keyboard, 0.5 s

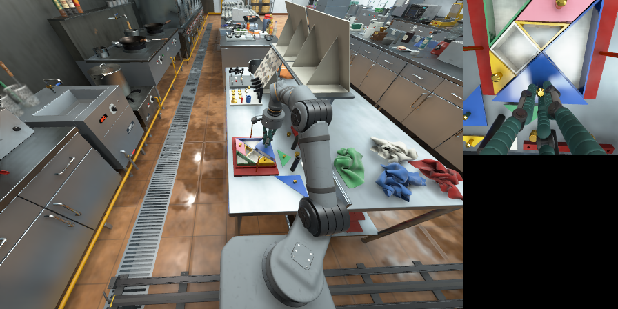R 192 600 612, -1 100 -1, -73 0 69, 15. Base. Camera 1512, 0 75 66, 100 0 0

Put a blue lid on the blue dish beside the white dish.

> d1 f15 s2 x8
